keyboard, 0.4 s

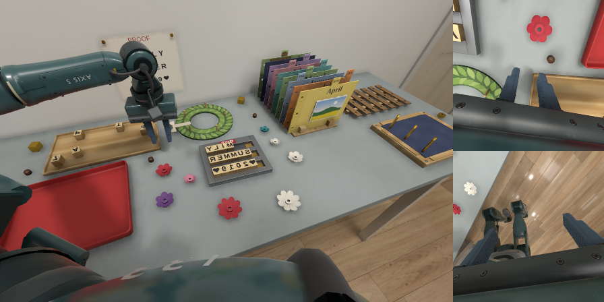R 355 102 92, 0 100 0, 93 0 -36, 110. L -180 373 416, -1 100 0, -98 -1 -19, 30. Base. Head 21 46. Camera 1236, 0 71 70, 100 0 0

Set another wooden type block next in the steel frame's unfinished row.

L> a98 f1 s4 q44
